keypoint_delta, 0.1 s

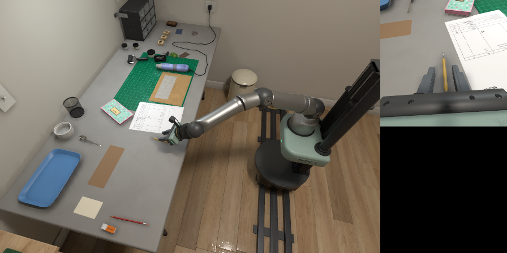R -137 917 646, -74 62 27, 34 0 94, 33. Base. Camera 973, 1 79 61, 100 -1 0

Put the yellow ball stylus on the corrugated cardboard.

R494511503500499498499499499
